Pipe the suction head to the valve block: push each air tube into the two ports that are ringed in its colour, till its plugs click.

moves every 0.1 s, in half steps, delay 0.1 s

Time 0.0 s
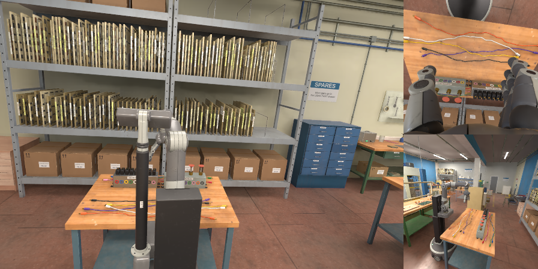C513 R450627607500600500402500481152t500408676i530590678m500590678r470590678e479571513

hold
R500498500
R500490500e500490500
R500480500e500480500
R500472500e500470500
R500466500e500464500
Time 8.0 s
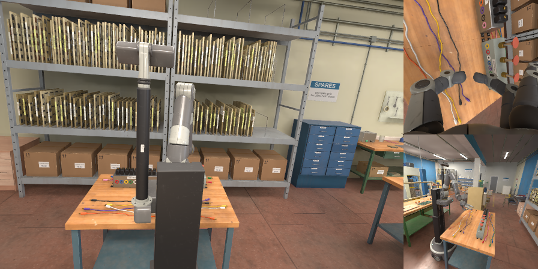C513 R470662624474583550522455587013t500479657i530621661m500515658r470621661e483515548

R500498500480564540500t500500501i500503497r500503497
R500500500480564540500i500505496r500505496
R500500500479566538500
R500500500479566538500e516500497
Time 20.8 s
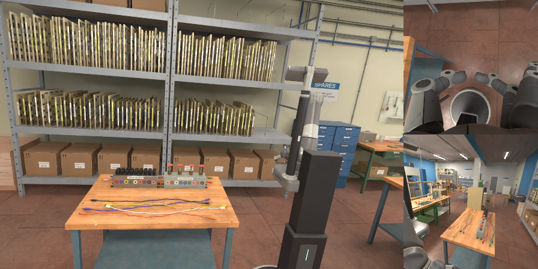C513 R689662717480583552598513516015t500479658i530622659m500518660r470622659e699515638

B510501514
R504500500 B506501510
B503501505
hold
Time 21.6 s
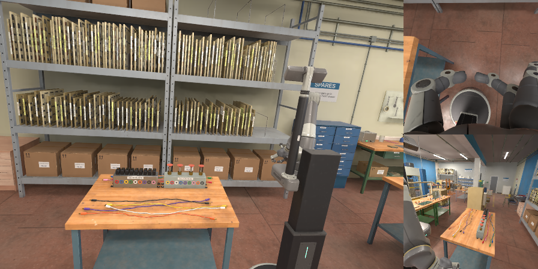C513 R684662721478583552597513520015t500479658i530622659m500518660r470622659e696515644

hold
hold
B500500500
B505500500
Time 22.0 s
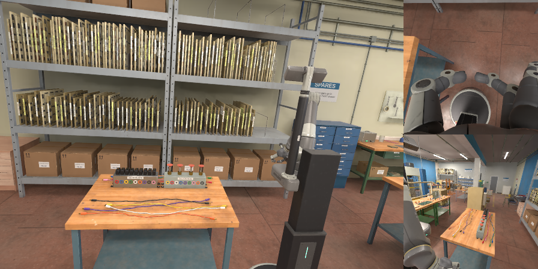C513 R684662721478583552597513520015t500479658i530622659m500518660r470622659e696515644

B516500500
B530500496
B542499491
B551499490
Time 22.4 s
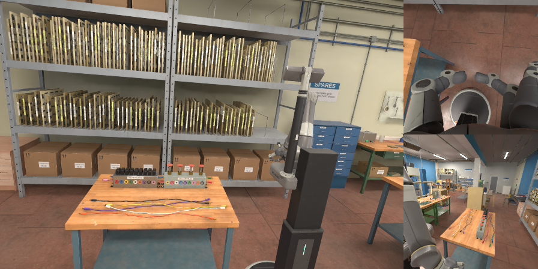C513 R681662730477583552597513521015t500479658i530622659m500518660r470622659e694515651

B558499492
B561498493
B560498493
B556498496
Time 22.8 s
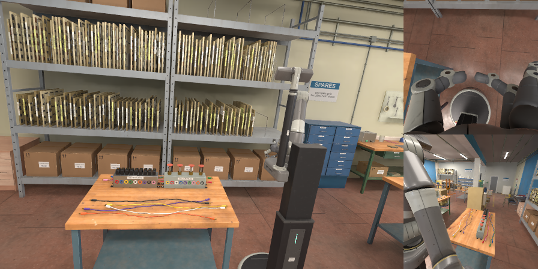C513 R679662756478583552597513520015t500479658i530622659m500518660r470622659e691515675

B550498498
B541498499
B529498500
B515498502
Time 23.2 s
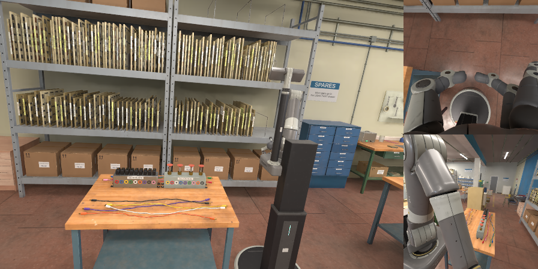C513 R678662776478583551597513519015t500479658i530622659m500518660r470622659e689515697

B504498504
B501498509
B502498514
B504498521
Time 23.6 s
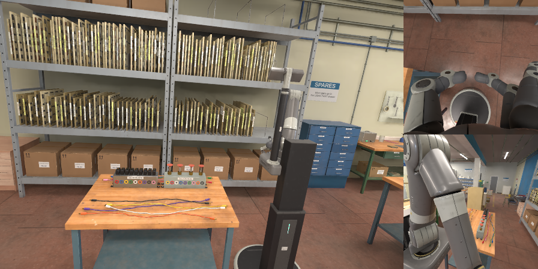C513 R676662778478583552597513521015t500479658i530622659m500518660r470622659e689515701

B506498527
B508499534
R498500500 B509499540
B510499546
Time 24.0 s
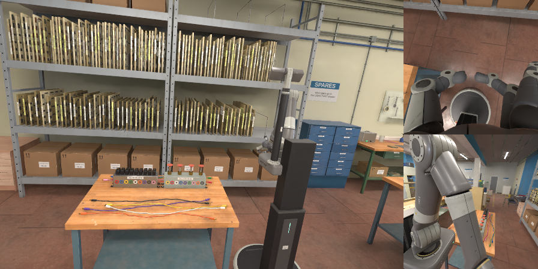C513 R664662780473583549595513529015t500479658i530622659m500518660r470622659e684515704

R498500500 B511499551
B512499557
B514499563
B515499569
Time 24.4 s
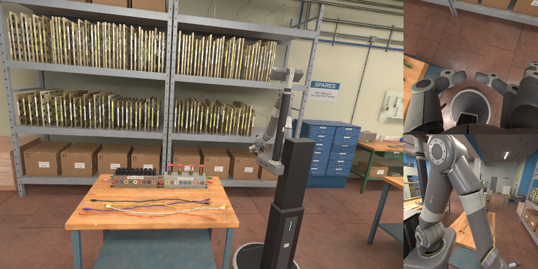C513 R644662781466583545589513543015t500479658i530622659m500518660r470622659e675515708

B516500575
B517500579
B517500582
R498500499 B518500586
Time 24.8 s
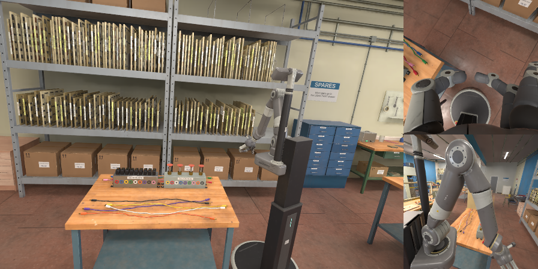C513 R616662777458583537579513560015t500479658i530622659m500518660r470622659e662515713

B519501589
B520501591
B520501592
B520501593
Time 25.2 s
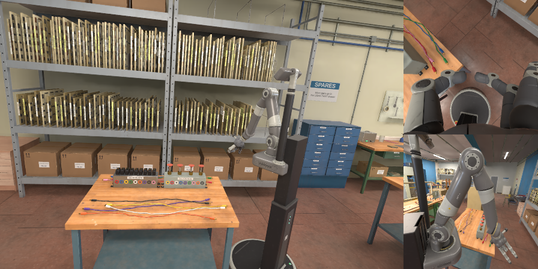C513 R585662765450583525561513578015t500479658i530622659m500518660r470622659e646515714

B519501594
B519501593
B520501591
B520501590
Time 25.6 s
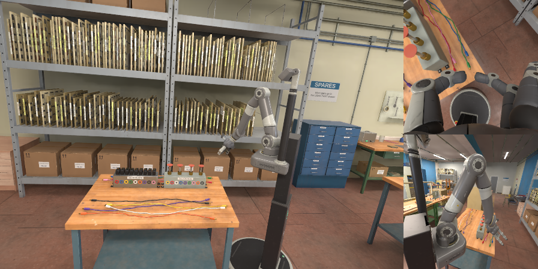C513 R557662745445583512540513591015t500479658i530622659m500518660r470622659e629515711

B519501589
B518501585
B518501581
B517501578
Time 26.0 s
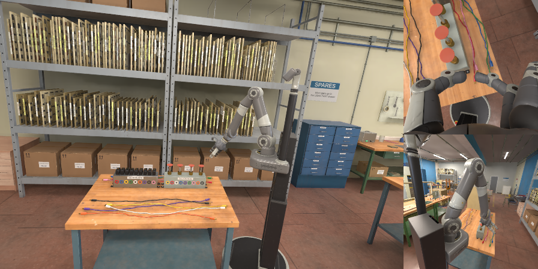C513 R536662720444583498517513598015t500479658i530622659m500518660r470622659e614515705

B516501574
B515501568
B514501562
R500500502 B513501557
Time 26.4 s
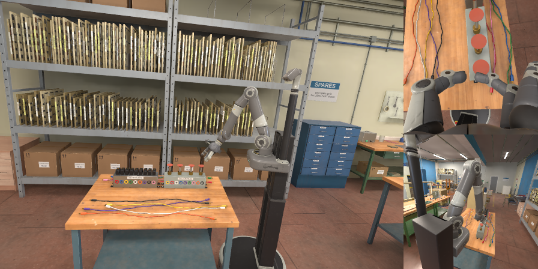C513 R523662696446583487496513599015t500479658i530622659m500518660r470622659e602515696

B511501550
B510501544
B508501537
R500498502 B507501530
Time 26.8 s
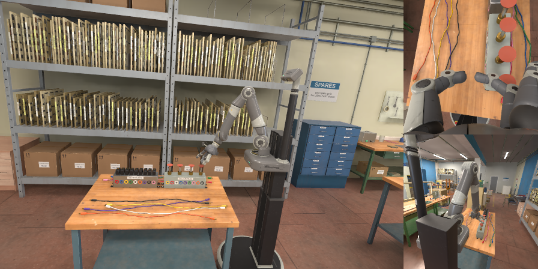C513 R517662678448583479482513598015t500479658i530622659m500518660r470622659e595515689

B506501522
B504501515
R500500502 B502500508
R502500502
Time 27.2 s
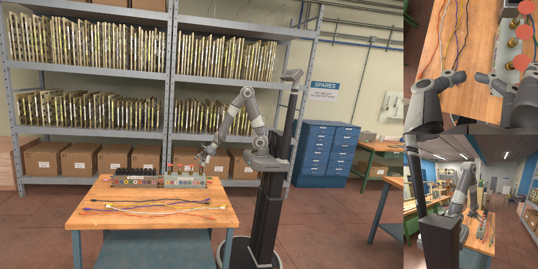C513 R515662669449583476476513596015t500479658i530622659m500518660r470622659e592515685

hold
hold
hold
hold
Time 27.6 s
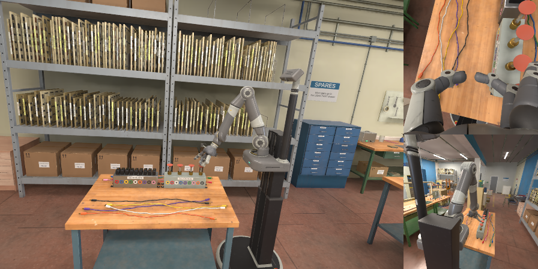C513 R516662669449583476476513596015t500479658i530622659m500518660r470622659e592515685

B500500500
R504506494500500498500
R512518484500498492500
R523532472500498486500
R531542465502498480500
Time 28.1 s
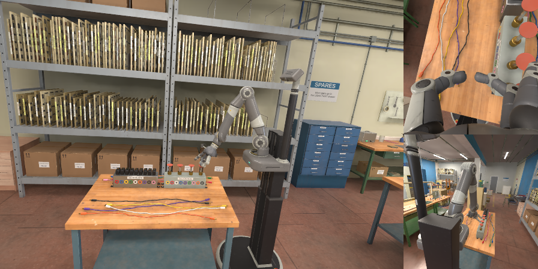C513 R517664668452584476476514596015t500479658i530622659m500518660r470622659e591515684

R541552453505496476500
R551558447507496472500
R559560443507496470500
R565560443511496468500
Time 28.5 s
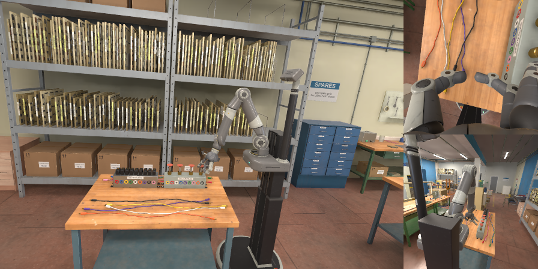C513 R526675658468592477476515596015t500479658i530622659m500518660r470622659e583519683

R571558444513494470500
R571554444515494472500e440540493
R571548444517494476500e440544497
R565540447516496480500e444546493
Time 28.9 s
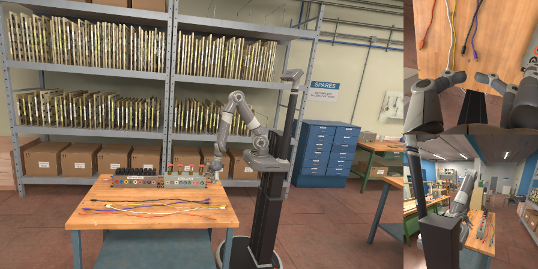C513 R542688646490598486476511596015t500479658i530622659m500518660r470622659e571527681

R561532453516496484500e448546489
R555524455514496488500e452544489
R545518457512496492500e458542487
R537514463510496496500e462538487
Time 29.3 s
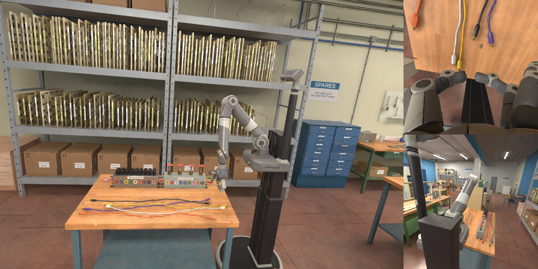C513 R555695635502600498474502596015t500479658i530622659m500518660r470622659e560536679

R531508469508496498500e470534489
R525504475506498500500e478530490
R516504480504500500500e484522492
R510502486504500500500e488514494
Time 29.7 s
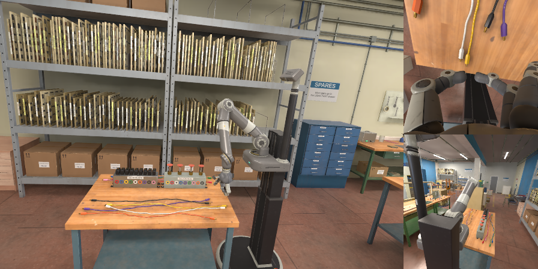C513 R563697628503600505471496596015t500479658i530622659m500518660r470622659e553544676

hold
hold
hold
R486524502498504500500
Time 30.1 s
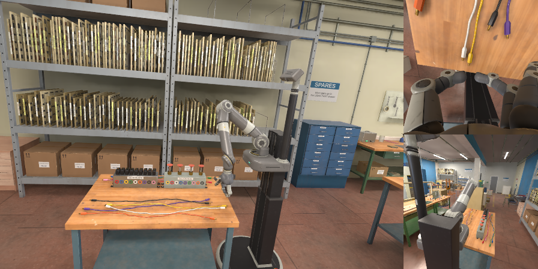C513 R564697626503600507471494596015t500479658i530622659m500518660r470622659e551546675

R472548499498508500500
R460570499498512498500
R454584499498516500500e454576493
R466582499498512500500e460574489
